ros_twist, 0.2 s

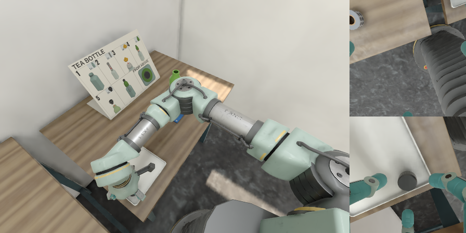R 463 -84 66, 0 -1 -100, -38 92 0, 62, tips 0 -39 146, 34 20 146, -34 20 147. L 431 141 310, 0 0 -100, 0 -100 0, 142, tips 0 82 147, 71 -41 147, -71 -41 147. Base. Camera 288 -21 682, 22 -56 -80, -91 -41 4

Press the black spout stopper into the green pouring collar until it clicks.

right_twist: {linear: {x: 0.002, y: -0.002, z: -0.038}, angular: {x: 0.00, y: 0.00, z: 0.00}}
right_gripper: {position: 0.053}
right_thumb: {thumb_x: 0.000, thumb_y: 0.021, thumb_z: 0.000}
right_index: {index_x: -0.021, index_y: -0.016, index_z: -0.002}
right_middle: {middle_x: 0.021, middle_y: -0.013, middle_z: 0.000}
left_twist: {linear: {x: 0.000, y: 0.000, z: 0.000}, angular: {x: 0.00, y: 0.00, z: 0.00}}
left_gripper: {position: 0.142}
left_thumb: {thumb_x: 0.000, thumb_y: 0.000, thumb_z: 0.000}
left_index: {index_x: 0.000, index_y: 0.000, index_z: 0.000}
left_middle: {middle_x: 0.000, middle_y: 0.000, middle_z: 0.000}
cmd_vel: {linear: {x: 0.000, y: 0.000}, angular: {z: 0.00}}
